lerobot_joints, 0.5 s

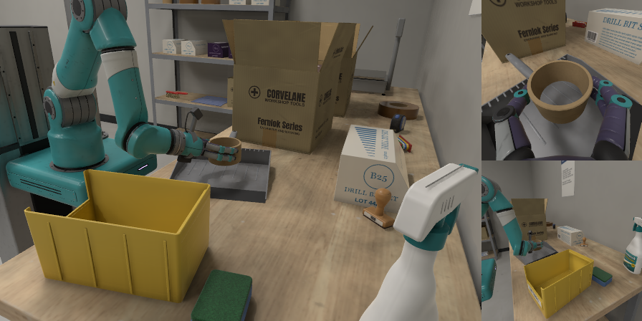R joints 15 34 134 77 83 -102, 437 116 79, 47 83 -30, 87 -49 0, 78, tips 0 -48 122, 10 45 123, -10 44 123. Torso joints 537. Camera 794 -597 384, -36 85 -39, 91 40 3
{"j1.pos": 14.9, "j2.pos": 33.9, "j3.pos": 134.3, "j4.pos": 77.0, "j5.pos": 82.7, "j6.pos": -101.8, "grip.pos": 74, "thumb_x.pos": 0.0, "thumb_y.pos": -48.3, "thumb_z.pos": 122.2, "index_x.pos": 9.7, "index_y.pos": 44.6, "index_z.pos": 123.2, "middle_x.pos": -9.7, "middle_y.pos": 44.3, "middle_z.pos": 123.0, "t1.pos": 537.2}

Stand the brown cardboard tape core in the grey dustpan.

{"j1.pos": 14.9, "j2.pos": 42.5, "j3.pos": 132.9, "j4.pos": 78.0, "j5.pos": 84.6, "j6.pos": -109.8, "grip.pos": 60, "thumb_x.pos": 0.0, "thumb_y.pos": -35.5, "thumb_z.pos": 122.7, "index_x.pos": 9.7, "index_y.pos": 34.8, "index_z.pos": 123.4, "middle_x.pos": -9.7, "middle_y.pos": 34.3, "middle_z.pos": 123.2, "t1.pos": 537.3}
